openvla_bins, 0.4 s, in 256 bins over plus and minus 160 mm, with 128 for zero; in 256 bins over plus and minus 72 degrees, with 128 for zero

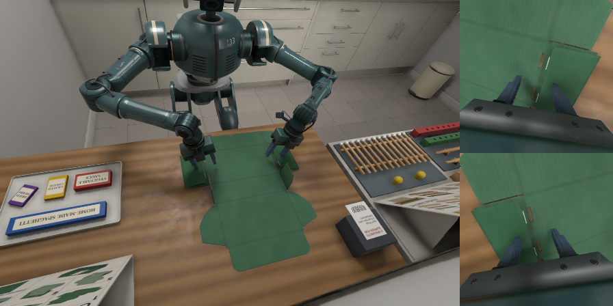R -93 39 835, 17 58 80, 96 -29 1, 60. L 184 2 902, -33 64 69, 91 2 42, 61. Base. Camera 712, 10 -63 -77

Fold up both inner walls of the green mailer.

123 121 117 128 128 128 138 135 120 120 128 128 128 140 128 128 128
